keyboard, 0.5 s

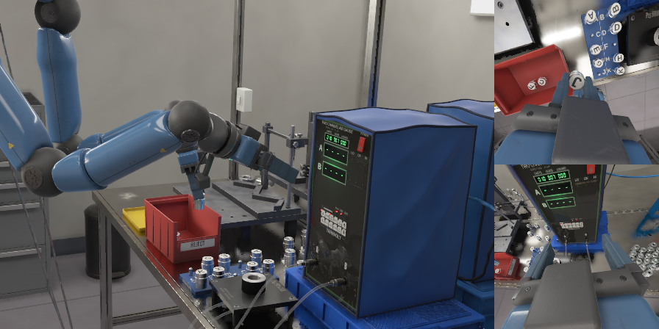R 68 309 1215, 73 49 49, 56 0 -83, 94. L -112 497 1653, 26 96 0, 1 -1 -100, 29. Base. Camera 707, 1 24 97, 100 -4 0

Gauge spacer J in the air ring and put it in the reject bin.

L> a44 r2 w64 q8 j1 x29
